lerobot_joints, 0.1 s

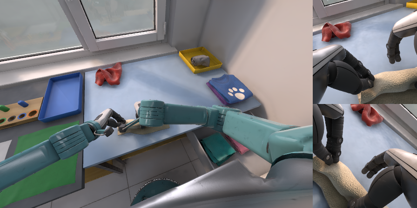R joints 53 21 -65 125 12 -104 76, 456 -41 742, -3 10 -99, 100 -7 -4, 60, tips 15 9 124, 21 84 125, 4 85 125. L joints 63 43 -78 128 20 -61 95, 468 41 743, -2 -49 -87, -100 6 -1, 0, tips 15 -42 124, 22 -50 126, 4 -47 124. Torso joints 163. Base. Head -20 54. Camera 202 -25 1204, 55 -20 -81, -34 -94 0
{"right_j1.pos": 53.2, "right_j2.pos": 20.9, "right_j3.pos": -64.7, "right_j4.pos": 124.9, "right_j5.pos": 12.4, "right_j6.pos": -104.4, "right_j7.pos": 76.5, "right_grip.pos": 63, "right_thumb_x.pos": 15.3, "right_thumb_y.pos": 9.0, "right_thumb_z.pos": 124.2, "right_index_x.pos": 21.1, "right_index_y.pos": 84.2, "right_index_z.pos": 125.5, "right_middle_x.pos": 4.1, "right_middle_y.pos": 84.7, "right_middle_z.pos": 125.2, "left_j1.pos": 63.0, "left_j2.pos": 43.1, "left_j3.pos": -77.9, "left_j4.pos": 127.6, "left_j5.pos": 20.1, "left_j6.pos": -61.5, "left_j7.pos": 94.8, "left_grip.pos": 0, "left_thumb_x.pos": 14.7, "left_thumb_y.pos": -42.3, "left_thumb_z.pos": 123.9, "left_index_x.pos": 22.2, "left_index_y.pos": -49.7, "left_index_z.pos": 125.5, "left_middle_x.pos": 3.7, "left_middle_y.pos": -46.6, "left_middle_z.pos": 123.7, "t1.pos": 163.3, "forward.pos": 0.0, "left.pos": 0.0, "turn_left.pos": 0.0, "pan.pos": -20.1, "tilt.pos": 54.5}

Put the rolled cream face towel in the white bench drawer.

{"right_j1.pos": 54.5, "right_j2.pos": 19.7, "right_j3.pos": -60.1, "right_j4.pos": 120.7, "right_j5.pos": 22.5, "right_j6.pos": -105.4, "right_j7.pos": 74.7, "right_grip.pos": 63, "right_thumb_x.pos": 15.6, "right_thumb_y.pos": 9.1, "right_thumb_z.pos": 124.2, "right_index_x.pos": 21.2, "right_index_y.pos": 84.2, "right_index_z.pos": 125.5, "right_middle_x.pos": 3.7, "right_middle_y.pos": 84.9, "right_middle_z.pos": 124.8, "left_j1.pos": 62.9, "left_j2.pos": 43.1, "left_j3.pos": -77.9, "left_j4.pos": 127.5, "left_j5.pos": 20.1, "left_j6.pos": -61.4, "left_j7.pos": 94.8, "left_grip.pos": 0, "left_thumb_x.pos": 15.9, "left_thumb_y.pos": -53.3, "left_thumb_z.pos": 120.0, "left_index_x.pos": 20.7, "left_index_y.pos": -41.8, "left_index_z.pos": 122.5, "left_middle_x.pos": 4.0, "left_middle_y.pos": -45.1, "left_middle_z.pos": 123.1, "t1.pos": 162.7, "forward.pos": 0.0, "left.pos": 0.0, "turn_left.pos": 0.0, "pan.pos": -20.1, "tilt.pos": 54.5}
